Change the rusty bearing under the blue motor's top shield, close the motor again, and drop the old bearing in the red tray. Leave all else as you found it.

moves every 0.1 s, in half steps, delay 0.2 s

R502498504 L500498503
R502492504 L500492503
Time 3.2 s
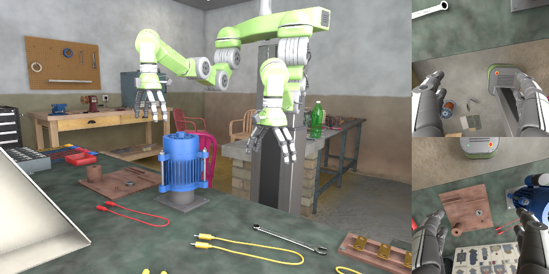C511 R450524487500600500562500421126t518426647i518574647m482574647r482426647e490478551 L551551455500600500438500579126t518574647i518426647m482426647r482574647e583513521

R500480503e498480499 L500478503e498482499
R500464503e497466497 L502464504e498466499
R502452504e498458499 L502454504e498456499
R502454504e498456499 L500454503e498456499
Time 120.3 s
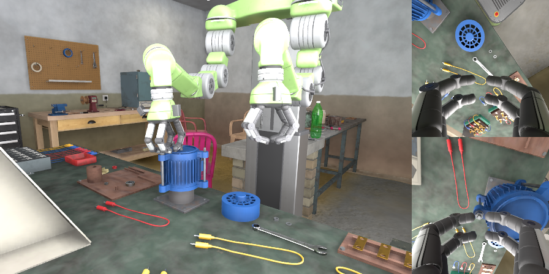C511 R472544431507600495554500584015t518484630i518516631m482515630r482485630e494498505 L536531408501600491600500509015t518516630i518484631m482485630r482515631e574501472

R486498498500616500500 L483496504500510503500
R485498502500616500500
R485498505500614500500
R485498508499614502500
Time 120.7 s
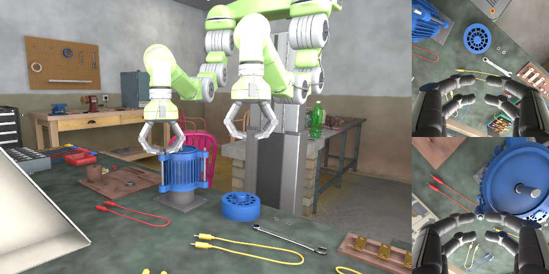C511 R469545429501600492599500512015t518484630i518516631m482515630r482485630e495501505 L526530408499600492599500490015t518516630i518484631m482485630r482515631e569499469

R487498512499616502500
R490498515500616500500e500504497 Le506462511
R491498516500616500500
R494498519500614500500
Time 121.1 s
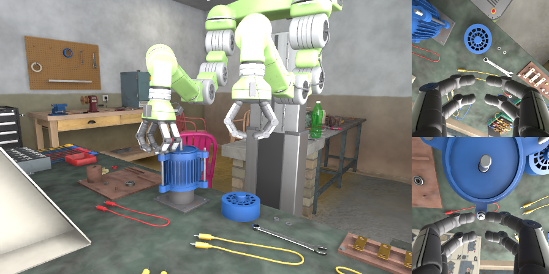C511 R466544430494600494574500432015t518484630i518516631m482515630r482485630e495503504 L526530408499600492599500490015t518516630i518484631m482485630r482515631e569500470

R499500520500614500500
R503498518500616500500
R506498518500616500500
R508498518500616500500
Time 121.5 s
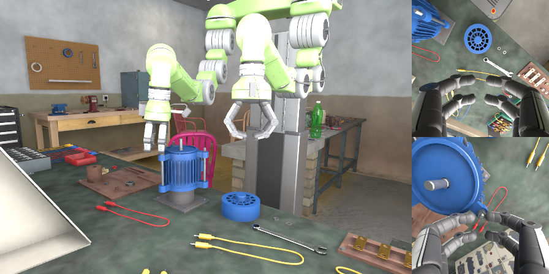C511 R464544433491600501496500400015t518484630i518516631m482515630r482485630e495503503 L526530408499600492599500490015t518516630i518484631m482485630r482515631e570495471

R511498515500614500500
R514498512500610500500
R512498510500588500500
R509498508500562500500
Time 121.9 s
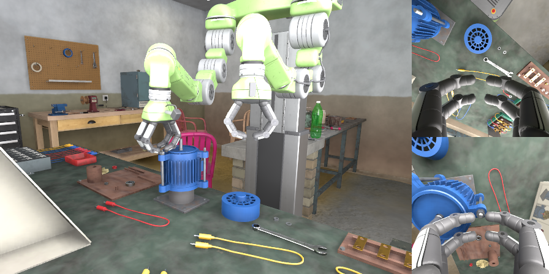C511 R466544437495600507421500439015t518484630i518516631m482515630r482485630e494503502 L526530408499600492599500490015t518516630i518484631m482485630r482515631e570495471

R506498505500532500500
hold
hold
hold
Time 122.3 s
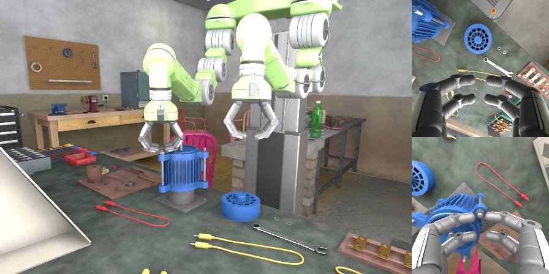C511 R468544438499600509401500484015t518484630i518516631m482515630r482485630e494503502 L526530408499600492599500490015t518516630i518484631m482485630r482515631e570495471

Rt500505500i500495500m500495500r500505500
hold
Rt500505500i500495500m500495500
R499498504500498500500t500504500i500495500m500495500r500505500
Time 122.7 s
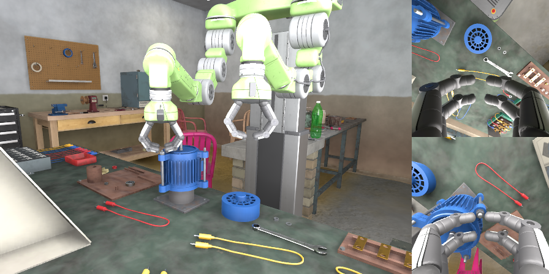C511 R468545438499600509401500484011t518487630i518514631m482513631r482487630e494503502 L526530408499600492599500490015t518516630i518484631m482485630r482515631e570495471

R499498504500496500500t500498500i500500499m500495500r500505500
R499498504500492500500i500500499m500495500
R497500503500478500500t500501499i500496498m500498499r500501499
R494498500500458500500t500505498i500493497m500496497r500504497
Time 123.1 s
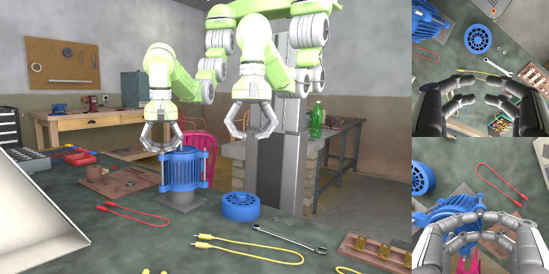C511 R468544438498600509402500481008t518488631i518512631m482507631r482493631e494503502 L526530408499600492599500490015t518516630i518484631m482485630r482515631e570495471

R491498498500428500500
R490498496500402500500
R490498494500390500500i500493497
R492500491500386500500i500492496m500496498r500504498
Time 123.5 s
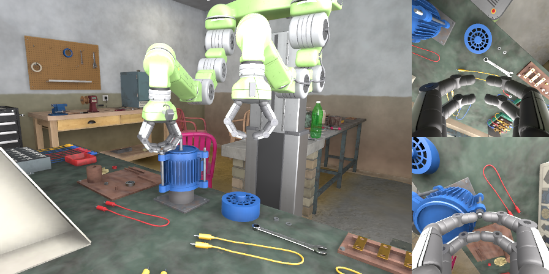C511 R466544437495600508418500443007t518489631i518511631m482506630r482494629e494502502 L526530408499600492599500490015t518516630i518484631m482485630r482515631e570495471

R496500489500386500500i500491495m500495497r500505497
R499500489500388500500t501505497i500490495r500506497
R504500490498388499500i500489494m500494496r500506496
R506500490498386499500
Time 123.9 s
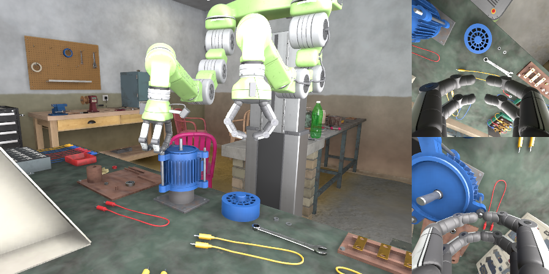C511 R464544433491600502488501401007t518489631i518512631m482506630r482494629e495502503 L526530408499600492599500490015t518516630i518484631m482485630r482515631e570495471

R509500492500386500500t500506497i500487493m500492496r500508496
R512500495500388500500t500507496i500486492m500492495r500508495
R514500496500388500500m500491495r500509495
R516500500500386500500t500508495i500485491m500490494r500510494
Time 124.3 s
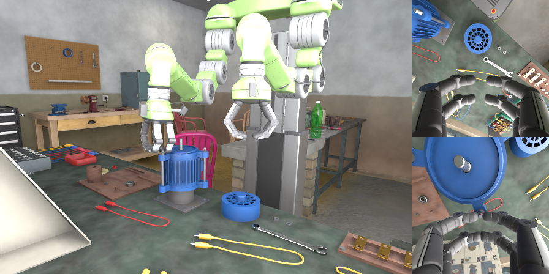C511 R465544430494600495567500425007t519489631i518512631m482506629r482494629e495502504 L526530408499600492599500490015t518516630i518484631m482485630r482515631e571495471

R516500503500386500500
R516500506500388500500i500483490m500489493r500511493
R516500512498388499500
R515500513498386499500
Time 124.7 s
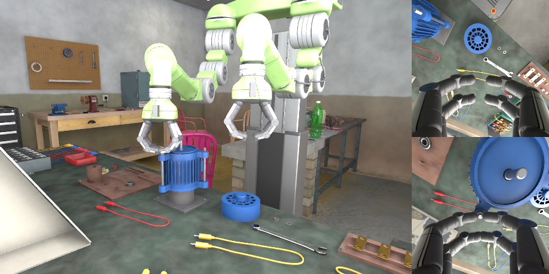C511 R469544428500600492600500501007t519489631i518512631m482506629r482495629e495501504 L526530408499600492599500490015t518516630i518484631m482485630r482515631e571495471

R512500516500388500500t499510494
R510500519500388500500
R507500519501388498500
R504502520501388498500
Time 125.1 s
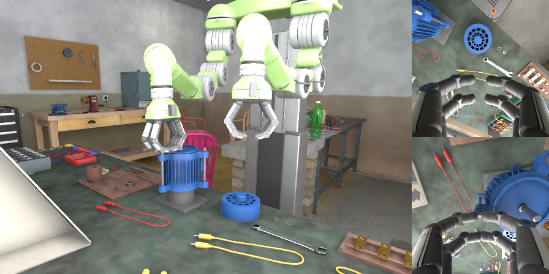C511 R472544430506600494565501576006t518488631i518511631m482506629r482495629e495499505 L526530408499600492599501490015t518516630i518484631m482485630r482515631e571495471

R503502521500388500500
R499500523500388500500
R496500520501386498500
R493502520501388498500
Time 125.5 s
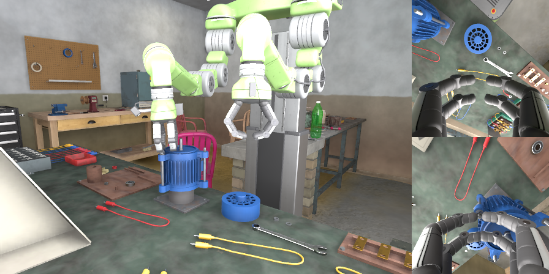C511 R473544433508600501487500599006t518488631i518511631m482506629r482495629e495495505 L526530408499600492599500490015t518516630i518484631m482485630r482515631e570495471

R490500518500388500500
R488500516500386500500
R487500512500388500500
R486500509500392500500
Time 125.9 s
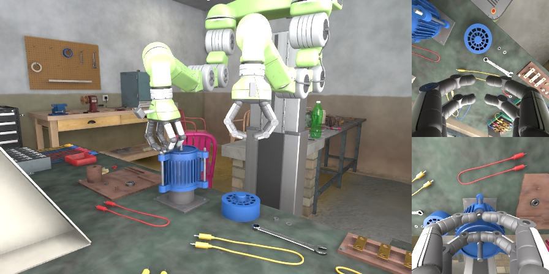C511 R471544436505600507417500555006t518488631i518511631m482506629r482495629e495490505 L526530408499600492599500490015t518516630i518484631m482485630r482515631e570495471

R488500508500412500500
R492500506500440500500
R496502507502470501500
R499502507502490501500
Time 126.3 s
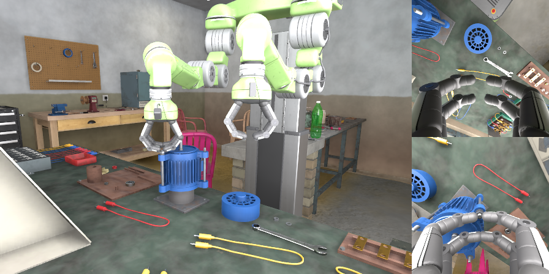C511 R468544437499600508401500487006t518488631i518511631m482506629r482495629e495486505 L526530408499600492599500490015t518516630i518484631m482485630r482515631e571495471

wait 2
Rt500505497i500491495m500494497r500506497
R501502508500504500500t500501500i500499500m500499500r500501500
R502502507500508500500t500499500i500501500m500501500r500499500
R503502508500518500500t500498500i500502500m500502500r500498500
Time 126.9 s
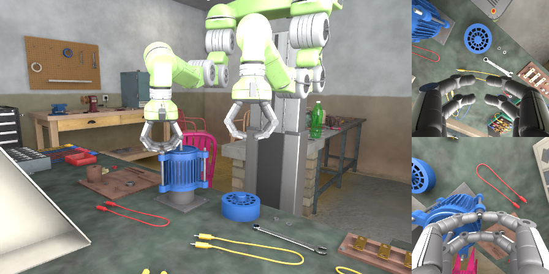C511 R468544437498600509402499478006t518488631i518511631m482506629r482495629e495485505 L526530408499600492599500490015t518516630i518484631m482485630r482515631e571495471

R509500505500556500500t500497500i500503500m500502499r500498499
R514500502500592500500t500496500i500503500m500502499r500498499
R515498498500608500500i500504500m500506500r500494500
R514498496498612499500t500499500i500502500m500506501r500494501
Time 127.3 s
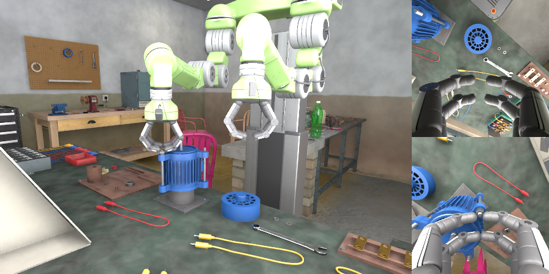C511 R469544438499600509400500498010t518487631i518513631m482508630r482492629e495486505 L526530408499600492599500490015t518516630i518484631m482485630r482515631e570495471

R512498492498612499500e496510499 Le497502497
R511498491500612500500t501501500m500503501r500497502
R508496491500612500500i500500499r500498501
R505498488500612500500
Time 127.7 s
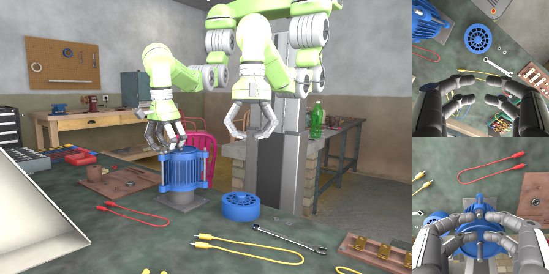C511 R472544436507600506431500572015t518484631i518516631m482513630r482487630e495490505 L526530408499600492599500490015t518516630i518484631m482485630r482515631e570495471

R502498486500612500500
R499498486500612500500
R496500489500612500500
R492500491500612500500
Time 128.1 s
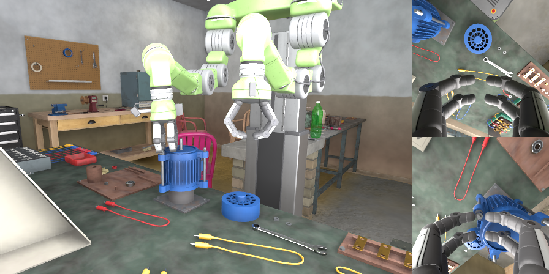C511 R473544433509600500508500600015t519485631i518515630m482515630r482485631e494494505 L526530408499600492599500490015t518516630i518484631m482485630r482515631e570495471

R489498491499610502500
R487498494499610502500
R486498498500612500500
R484498500500612500500
